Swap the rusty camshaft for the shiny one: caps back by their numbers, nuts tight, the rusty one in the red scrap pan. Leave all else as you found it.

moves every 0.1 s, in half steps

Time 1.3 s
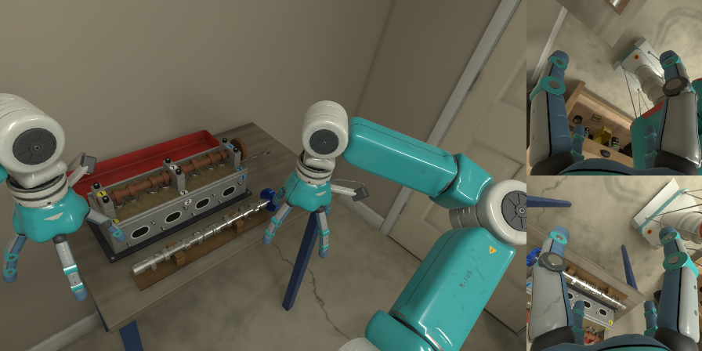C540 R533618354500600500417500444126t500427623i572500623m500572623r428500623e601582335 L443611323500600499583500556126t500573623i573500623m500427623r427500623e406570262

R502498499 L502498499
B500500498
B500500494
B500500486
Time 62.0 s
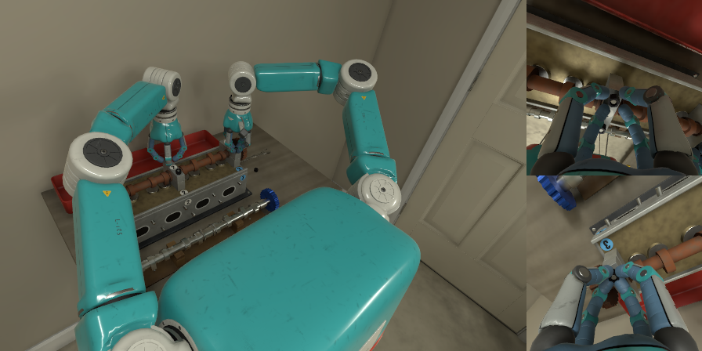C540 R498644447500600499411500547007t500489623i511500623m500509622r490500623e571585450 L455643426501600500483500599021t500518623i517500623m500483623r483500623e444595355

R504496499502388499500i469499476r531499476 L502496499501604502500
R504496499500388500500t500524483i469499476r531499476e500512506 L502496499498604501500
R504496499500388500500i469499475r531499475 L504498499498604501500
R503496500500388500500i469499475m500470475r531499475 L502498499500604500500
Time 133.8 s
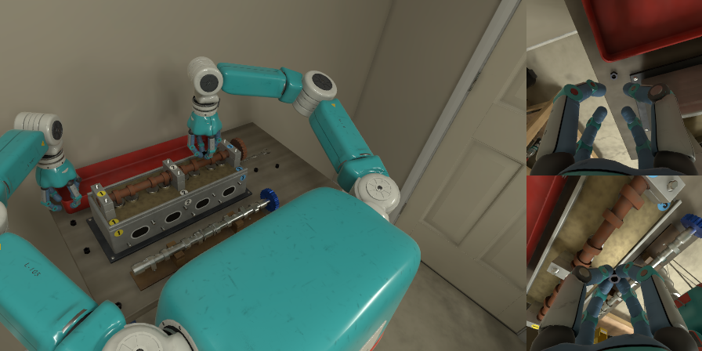C540 R480635427500600500550500413010t500489623i512500623m500512624r489500623e546594447 L397658397500600500536500593040t500528623i526500623m500474623r474500623e408606325

R558500534500576500500t500506497m501492496 L510376497500488500500t500527500i529500500m500472500r471500500
R557502535500576500500m501492496 L529390491500468500500t500523500i524500500m500476500r476500500
R556502534500578500500i493500497m501492496r506500497 L551410488500446500500
R557500533500578500500m502493496 L568444484500426500500
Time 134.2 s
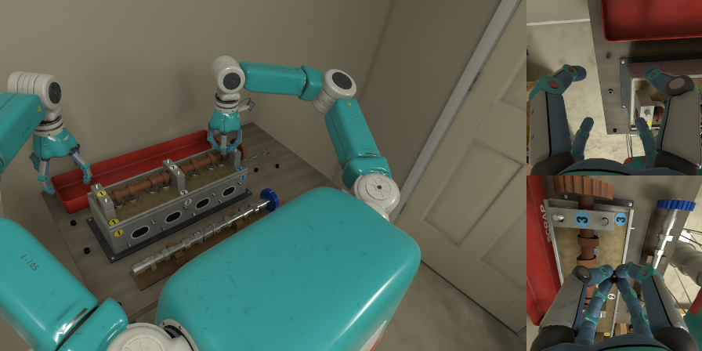C540 R492636434500600500494500400010t500489623i512500623m500512623r489500623e560594451 L404637396500600500507500600092t500553624i552500623m500448623r448500623e411594324

R558500534500576500500m502493496e565490508 L581474481500410500500e505462478
R557502535500576500500m502493496 L582488479502404499500m500498500
R556502534502576499500t500505497m502493497 L578492480502410499500r499500500
R554508532502574499500m502493497 L558502484499434498500
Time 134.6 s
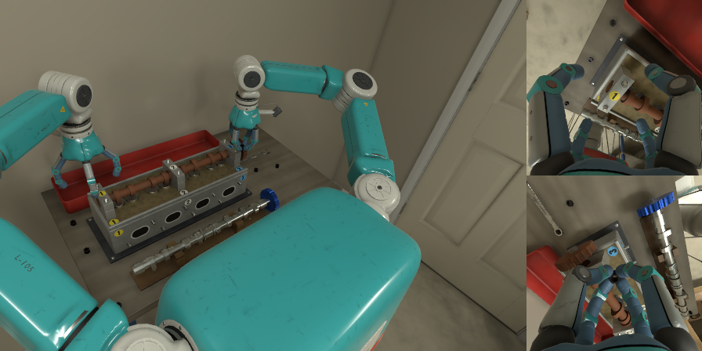C540 R504637442501600500442501419010t500489623i512500623m500512623r489500623e573592453 L421635391500600500445499584095t500554624i554500623m500446623r446500623e411587319

R554516532500574500500m502493497 L535508491499460498500
R556528534500574500500m502492497 L516506497500480500500
R556538534500576500500m502492497
R550544531500576500500m502492497 L502498499
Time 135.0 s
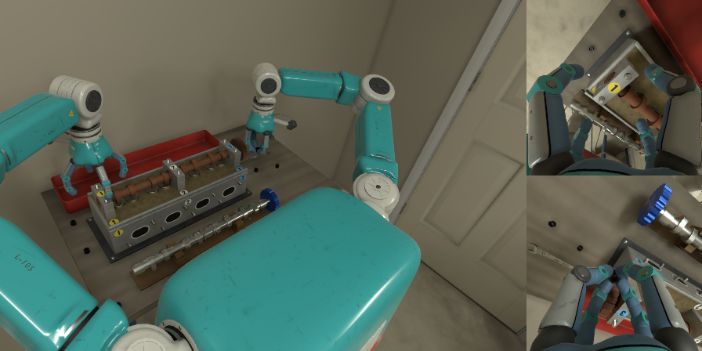C540 R516645449501600500407500463010t500488623i512500623m500512624r489500623e586595453 L424637391500600500435500576095t500554624i554500623m500446623r446500623e412586319

R545548527500570500500m502492496
R539556524500554500500m502492496
R534564521501538502500i492500496m502492496
R526574515501528502500m502493496
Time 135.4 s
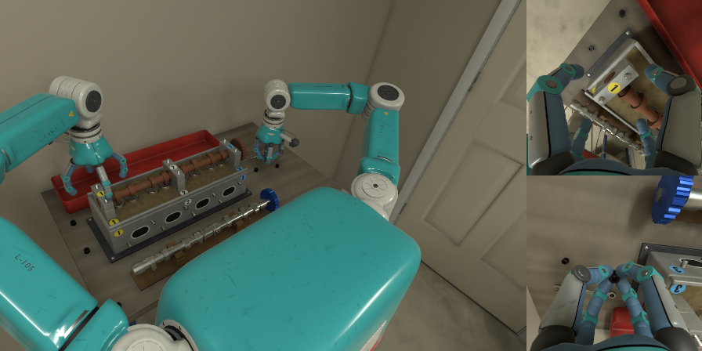C540 R524658455500600500400500499010t500488623i512500623m500512623r489500623e596599453 L424637391500600500435500576095t500554624i554500623m500446623r446500623e412586319

R519580510500522500500m502493496
R514580507500518500500m502493497
R511576506500516500500m502493497e500524506
R508560503500510500500m502493497e498514504
